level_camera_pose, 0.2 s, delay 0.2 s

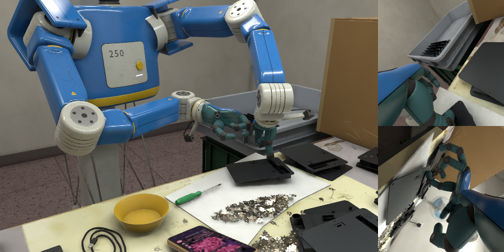R 126 298 770, 21 18 -96, 97 -14 18, 5, tips 18 32 107, 18 62 108, 6 43 74. L 213 379 858, 8 99 6, 12 5 -99, 33, tips 15 -11 114, 15 -84 116, 6 -34 76. Base. Camera 1155, 0 33 94, 100 0 0
R531575442521518404597486518005t500500500i500500500m500500500 L553595465508599506512505401033t500500500i500500500m500500500 B500500500

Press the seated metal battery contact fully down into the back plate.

R532575442521518404597486518005m500500499 L553595464508599507512506401035t500502500m500499499
